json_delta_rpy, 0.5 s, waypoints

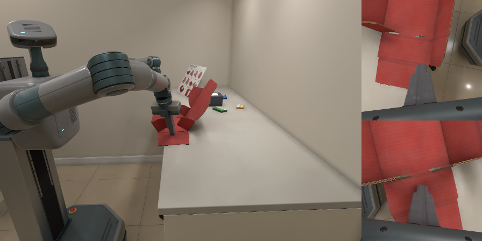R 598 22 877, 16 26 -95, 94 -34 7, 0. L 527 367 932, 17 -29 -94, -94 -33 -7, 0. Base. Camera 623 -914 1274, 2 94 -34, 100 -2 -2

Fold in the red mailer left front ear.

{"right": {"position": {"x": 0.1, "y": 1.9, "z": -22.5}, "rotation": {"roll": 0.0, "pitch": 0.6, "yaw": 0.1}}, "left": {"position": {"x": -32.3, "y": -24.0, "z": -23.3}, "rotation": {"roll": 1.7, "pitch": -4.2, "yaw": 1.9}}, "base": {"forward": 0.1, "left": -0.1, "turn_left": 0.0}}
